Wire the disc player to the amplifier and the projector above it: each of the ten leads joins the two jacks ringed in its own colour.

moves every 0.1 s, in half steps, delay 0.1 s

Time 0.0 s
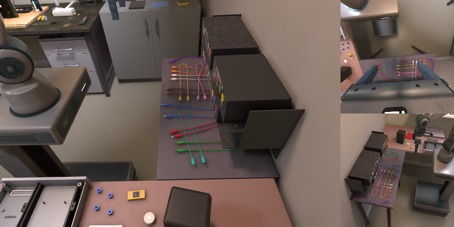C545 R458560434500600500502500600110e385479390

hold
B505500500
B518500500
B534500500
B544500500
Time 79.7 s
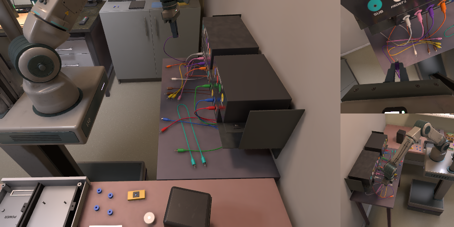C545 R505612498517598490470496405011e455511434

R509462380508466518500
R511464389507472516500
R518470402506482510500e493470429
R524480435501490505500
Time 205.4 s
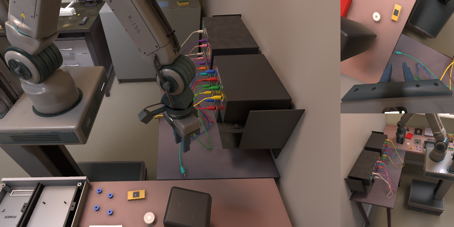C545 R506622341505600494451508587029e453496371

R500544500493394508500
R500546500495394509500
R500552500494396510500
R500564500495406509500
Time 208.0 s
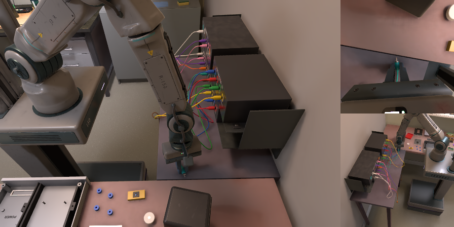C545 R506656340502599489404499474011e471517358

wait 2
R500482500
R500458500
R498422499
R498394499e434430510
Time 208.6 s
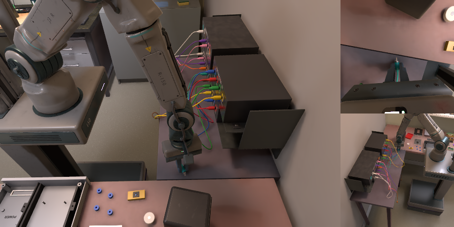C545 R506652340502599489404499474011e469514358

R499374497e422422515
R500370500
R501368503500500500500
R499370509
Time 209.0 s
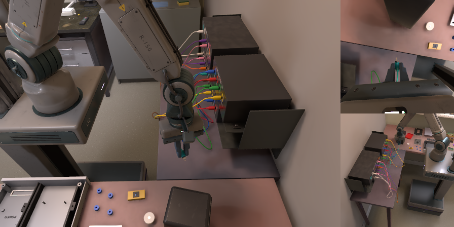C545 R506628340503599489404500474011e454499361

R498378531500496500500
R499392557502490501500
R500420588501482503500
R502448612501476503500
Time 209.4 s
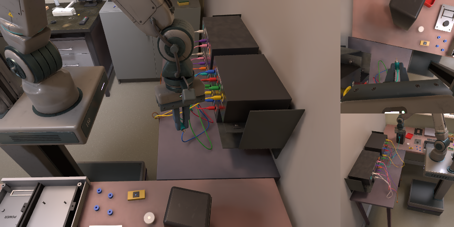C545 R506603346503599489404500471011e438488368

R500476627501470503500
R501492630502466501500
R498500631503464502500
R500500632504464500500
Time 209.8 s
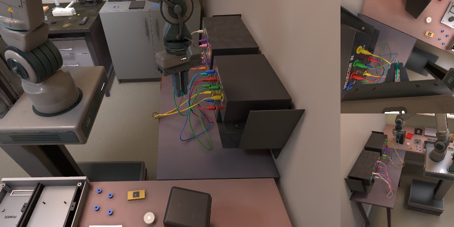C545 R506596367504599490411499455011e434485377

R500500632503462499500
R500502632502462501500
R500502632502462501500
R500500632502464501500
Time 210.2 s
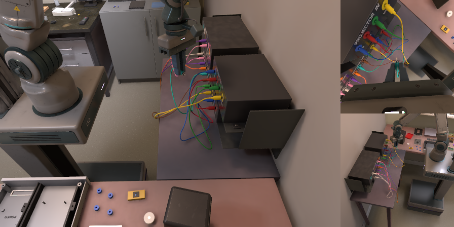C545 R506596398506600493428499430011e435485383

R500498632503464499500
R500500632503464499500
R501500630501462498500
R500500632501462498500
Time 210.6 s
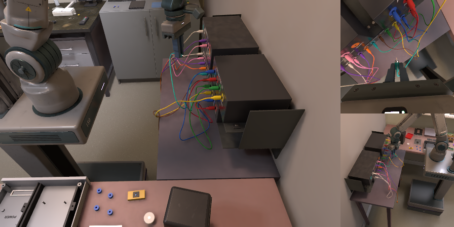C545 R507596422507600495446499416011e442488389

R500500632501462498500
R500500632501464498500
R501500630501464498500
R500498632501464498500
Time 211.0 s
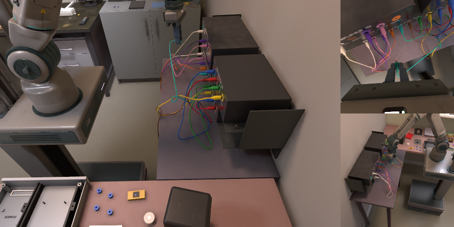C545 R507596452509600497474500404011e450493398

R500500632501470498500
R501502630501476498500
R506506621501482498500
R513510605501490498500
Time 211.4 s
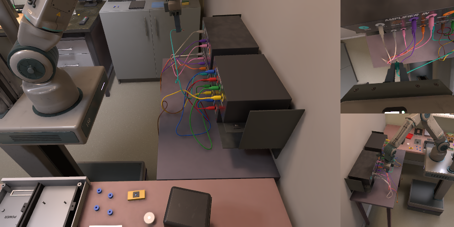C545 R508596479510599499495500400011e459503412

R521516568501496498500
R522518534
R516510509
hold
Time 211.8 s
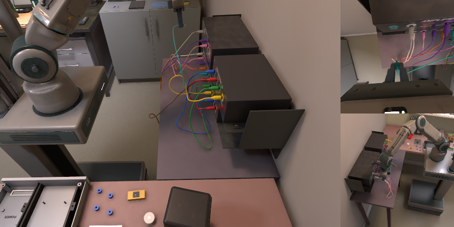C545 R511599495511599500501500400011e464512423

hold
hold
R501500498
hold
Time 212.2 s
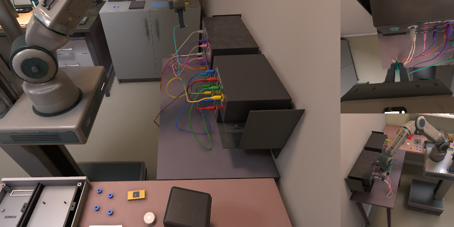C545 R512600495511599500500500400011e464513423

hold
hold
hold
hold
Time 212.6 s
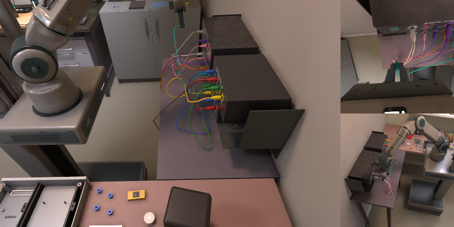C545 R512600495511599500500500400011e465513423

R523504500
R546510501
R566514501
R571510502
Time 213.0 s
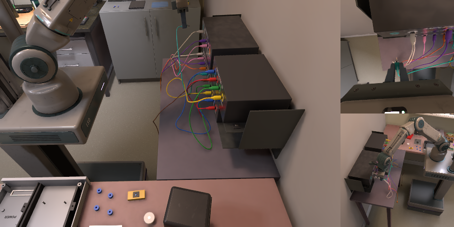C545 R517601495511599500500500400011e467516424

R560504500498502499500
R543502502
R527500502
R516500500
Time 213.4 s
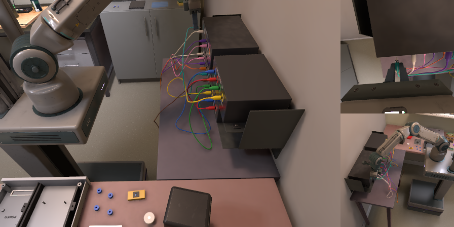C545 R529602495511599499500499400011e472524427

R514498499
R514500499
R519500499
R525500501
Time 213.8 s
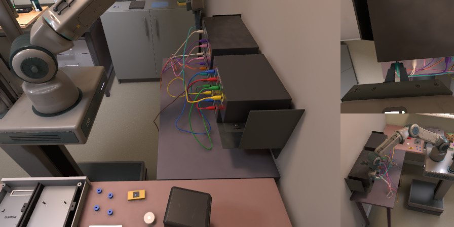C545 R531602495510599498500499400011e473527428

R524500502
R520498502
hold
hold
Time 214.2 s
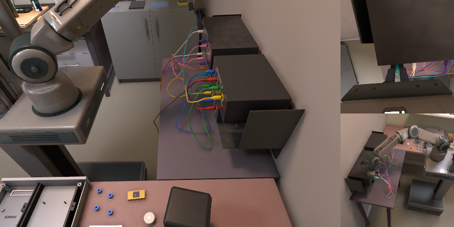C545 R533602495509600498500498400011e474529429

R520500502
hold
hold
hold
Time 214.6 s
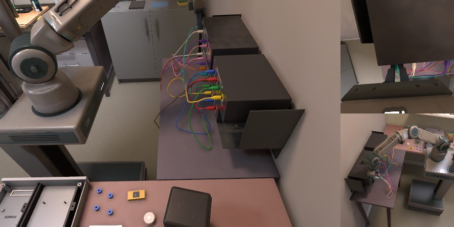C545 R533602495509600498500498400011e474529429

hold
hold
R519500504
hold
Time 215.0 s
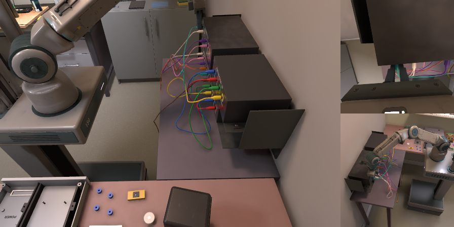C545 R533602495509600498500498400011e474529429

hold
R520500502
hold
hold
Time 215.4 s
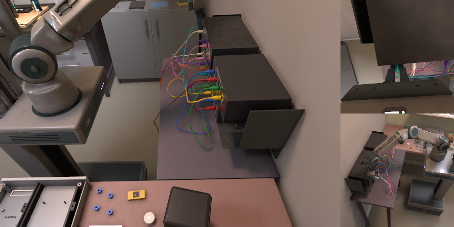C545 R533602495509600498500498400011e474529429

hold
hold
hold
hold
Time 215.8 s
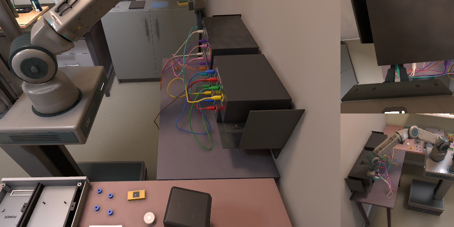C545 R533602495509600498500498400011e474529429

hold
hold
hold
hold
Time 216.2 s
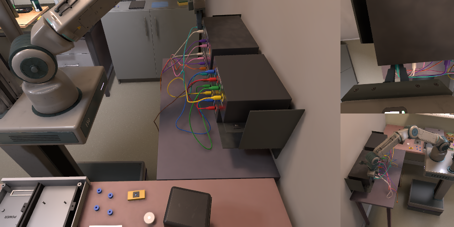C545 R533602495509600498500498400011e474529429

hold
hold
hold
hold
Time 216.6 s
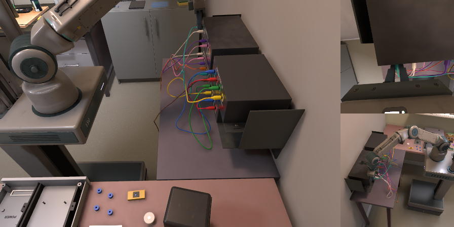C545 R533602495509600498500498400011e474529429

hold
hold
hold
R511498502
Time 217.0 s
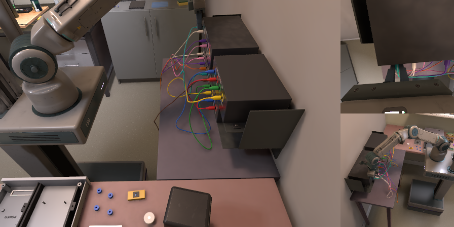C545 R533602495509600498500498400011e474529429

R503498502503500495515
R502498501
hold
R497498501
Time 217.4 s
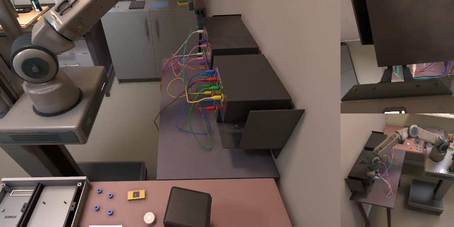C545 R533602495511599499499499400026e473527428

R495498501
R480496502500498500500
R458490501
R424484495500502500500
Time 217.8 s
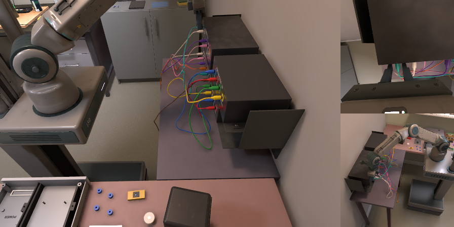C545 R532602496511599499500499400026e472526428

R395480490500506500500
R376484484502518501500
R379492478503528502500
R421498484502524504500e445450496
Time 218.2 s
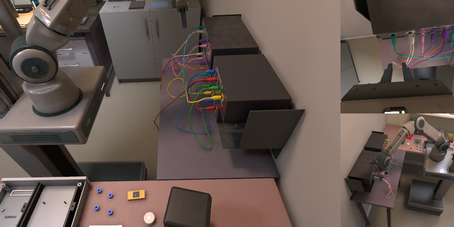C545 R512599494511599499495500400026e463512423

R469500494e458474517
Re465488528
R502502501e468490528
Re468492528
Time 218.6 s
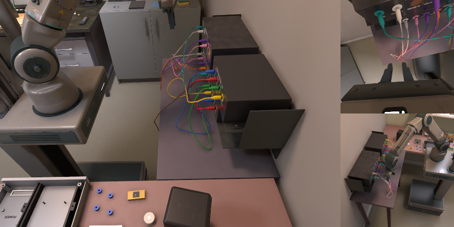C545 R502599492510599499484501401026e454504424

Re468492528
Re468494528
R473500494502516501517e458484517
R428502481502544504500e443468499
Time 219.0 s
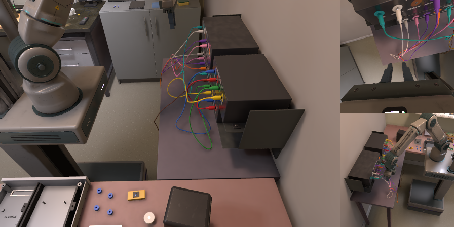C545 R502598492510600500484501401026e447502430

R391508472504568505500e433458489
R381514470506578506500e432460486
R387532472505582507500
R398552473505584507500
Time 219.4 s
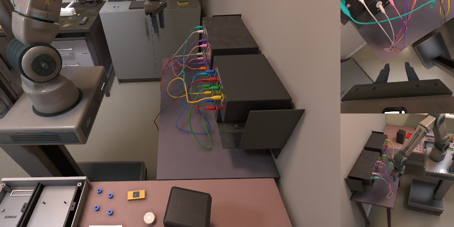C545 R483600488507600500446504416043e434495429

R416574477502584508500
R436592484500584507500
R458608489500584507500
R476616493501584503500
